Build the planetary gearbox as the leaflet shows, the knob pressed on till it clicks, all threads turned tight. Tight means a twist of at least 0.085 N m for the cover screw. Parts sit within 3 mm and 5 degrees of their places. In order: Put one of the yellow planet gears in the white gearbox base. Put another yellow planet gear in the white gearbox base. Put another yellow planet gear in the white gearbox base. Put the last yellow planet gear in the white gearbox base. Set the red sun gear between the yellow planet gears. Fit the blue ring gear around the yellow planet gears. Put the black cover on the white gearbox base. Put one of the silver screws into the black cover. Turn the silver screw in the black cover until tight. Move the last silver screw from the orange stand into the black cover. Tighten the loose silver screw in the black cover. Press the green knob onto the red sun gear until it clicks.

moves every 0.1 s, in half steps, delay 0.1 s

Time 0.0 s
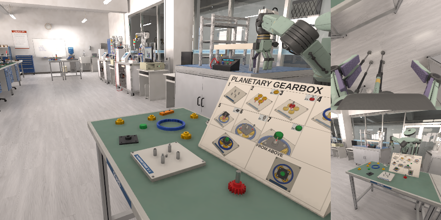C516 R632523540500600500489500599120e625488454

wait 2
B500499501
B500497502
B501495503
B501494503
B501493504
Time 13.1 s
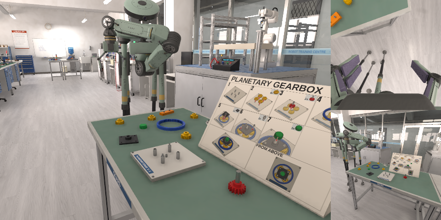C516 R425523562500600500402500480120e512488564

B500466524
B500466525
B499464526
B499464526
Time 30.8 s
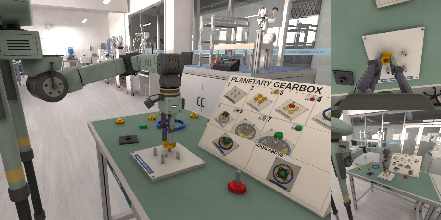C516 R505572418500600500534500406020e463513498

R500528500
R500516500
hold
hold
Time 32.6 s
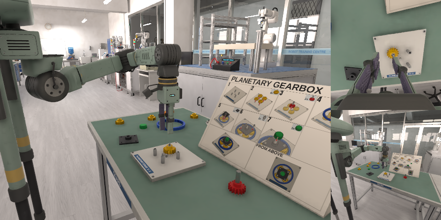C516 R504563427500600500534500406034e456509504

R474500615
R476502616
R476502618
R475500619
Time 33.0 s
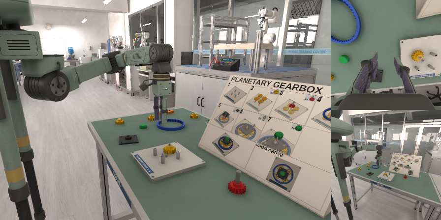C516 R498563451501600499534499406042e437512518

R474500615
R474500617
R476500616
R476500616e422486511
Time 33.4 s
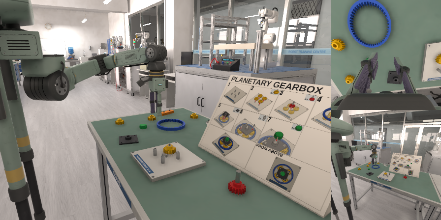C516 R493563477500600499534499406042e417516525

R476502618e427480506
R474500615e436490504
R475512609
R480528590
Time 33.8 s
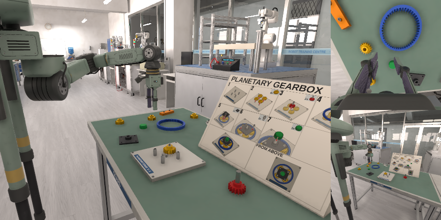C516 R487563502500600499534499406042e401514527

R488538563
R495540532
R498530508
hold
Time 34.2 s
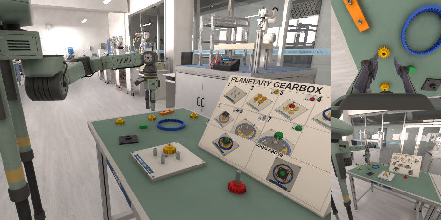C516 R484570516500600499534499406042e395519528

hold
hold
R503516505
R502532509
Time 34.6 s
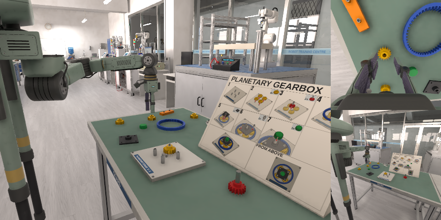C516 R484572516500600500534500406042e395520528

R503536507
R502530502
R500518500
hold
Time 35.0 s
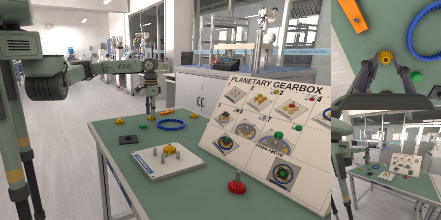C516 R484578517500600500534500406042e395523528

hold
R500498500500500500470
hold
hold
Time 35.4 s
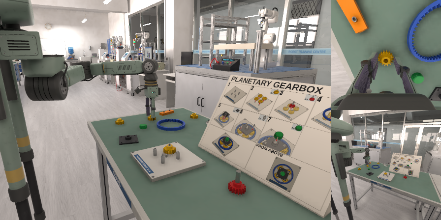C516 R484579517500600500534500406041e395523528

hold
hold
hold
hold
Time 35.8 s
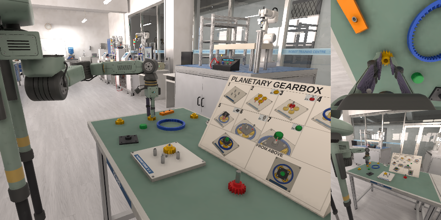C516 R484579517500600500534500406021e395523528

hold
hold
hold
hold
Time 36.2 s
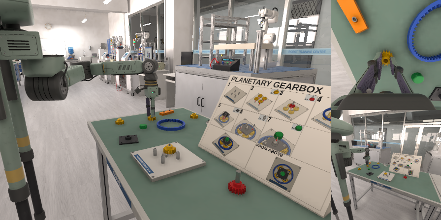C516 R484579517500600500534500406020e395523528

R500500500500500500490
hold
hold
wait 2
R500482500
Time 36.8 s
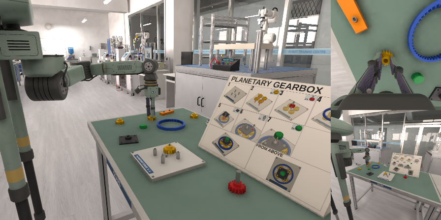C516 R484579517500600500534500406020e395523528

R500460500
R500444500
R501436494
R503432476
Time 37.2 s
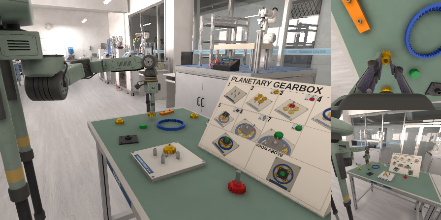C516 R484572517500600500534500406020e395520528

R505438452500498500500
R505458421
R509482397
R510496383500498502500
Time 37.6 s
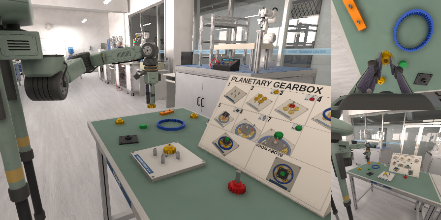C516 R485559507500600500535500406020e398513527

R511500379
R511500377498498500500
R510500381498496500500
R510500381
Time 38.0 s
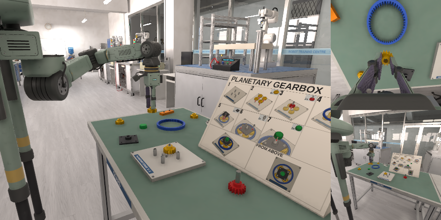C516 R487559482500600501536501407020e409509525

R509500379498498500500
R509500379498498500500
R511500379
R510500381498498500500
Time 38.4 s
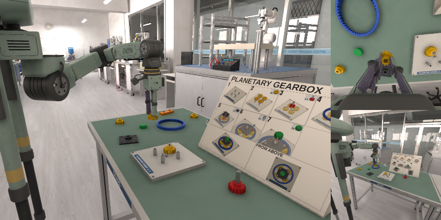C516 R489559456500600501538501407020e426504520

R510500381498498500500
R510500383498498500500
R510502381498498500500
R508514391500498500500
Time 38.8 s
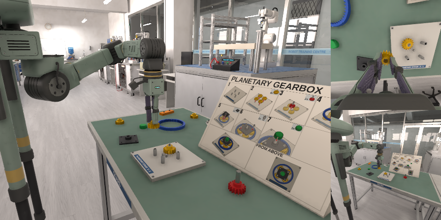C516 R492559431500600500539500408020e445500509

R508524412
R506532446498498500500
R503532476
R501520494
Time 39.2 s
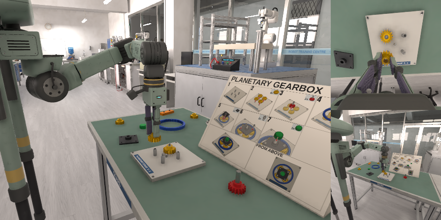C516 R493564412499600501540501409020e460499496

R500508500
hold
hold
R502502500
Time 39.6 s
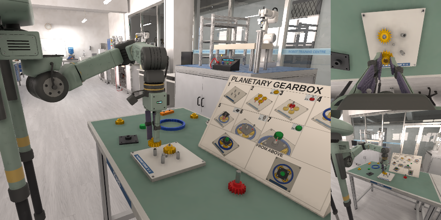C516 R493566412500600500541500409020e460500496

R502506500500502500500
R500514500
R500524502
R500530502
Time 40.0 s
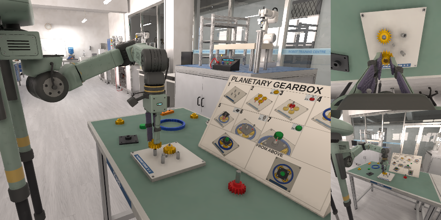C516 R493568412500600500540500408020e461501496

R500530500
R500528500
R500526500
R500516500
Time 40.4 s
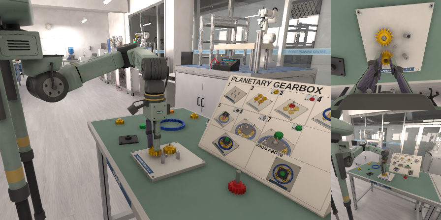C516 R493575412500600500540500408020e462504496

hold
hold
R500500500500500500514
hold
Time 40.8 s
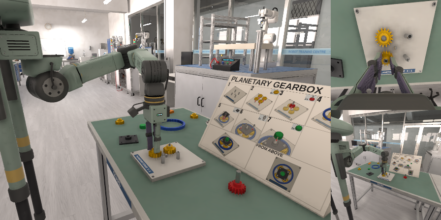C516 R493576412500600500540500408020e462505496

hold
hold
hold
hold
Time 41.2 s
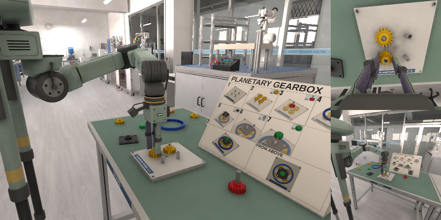C516 R493576412500600500540500408034e462505496

R500490500
R500472500
R496452507
R490440516
R479448540
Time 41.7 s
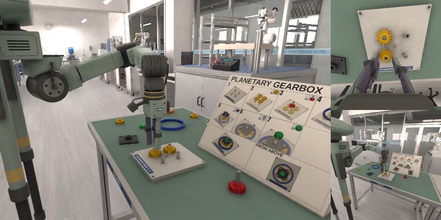C516 R493570412500600500540500408034e461502496

R461470573e427484559
R447488599500500500508
R443498606
R443502606
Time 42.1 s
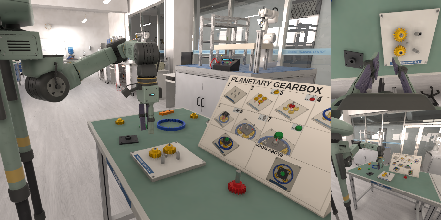C516 R486563426500600500540499408035e446499508

R444502604
R441500606
R441500608
R444502604
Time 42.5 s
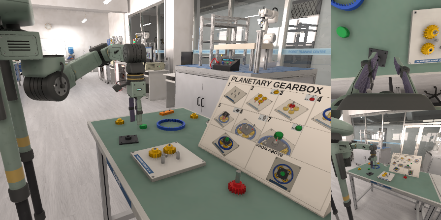C516 R473563448501600499540499408042e420504522

R443502606
R443500606
R443500608
R443502606e376530484
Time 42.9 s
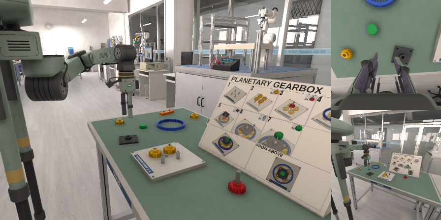C516 R461563471501600499540499408042e390513527

R443502606e374498469
R447512601e387494464
R454528588e417514469
R468540560
